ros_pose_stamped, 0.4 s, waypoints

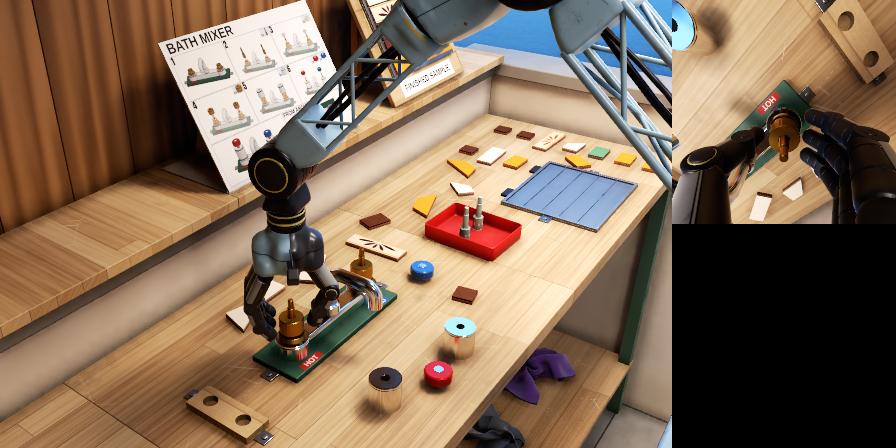R 762 38 86, 1 0 -100, 75 66 0, 50, tips 0 -38 176, 30 35 178, 0 36 178, -30 35 178. Camera 111 793 820, 52 -70 -49, -81 -59 -2
pose: {position: {x: 0.7616, y: 0.0376, z: 0.0857}, orientation: {x: 0.414, y: 0.910, z: 0.001, w: 0.003}}
gripper: {position: 0.0504}
thumb: {thumb_x: 0.0000, thumb_y: -0.0381, thumb_z: 0.1759}
index: {index_x: 0.0303, index_y: 0.0347, index_z: 0.1776}
middle: {middle_x: 0.0000, middle_y: 0.0356, middle_z: 0.1783}
ring: {ring_x: -0.0303, ring_y: 0.0350, ring_z: 0.1777}

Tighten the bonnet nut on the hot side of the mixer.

pose: {position: {x: 0.7619, y: 0.0377, z: 0.0856}, orientation: {x: 0.018, y: 1.000, z: 0.001, w: 0.002}}
gripper: {position: 0.0506}
thumb: {thumb_x: 0.0000, thumb_y: -0.0382, thumb_z: 0.1759}
index: {index_x: 0.0303, index_y: 0.0350, index_z: 0.1777}
middle: {middle_x: 0.0000, middle_y: 0.0360, middle_z: 0.1776}
ring: {ring_x: -0.0303, ring_y: 0.0348, ring_z: 0.1777}
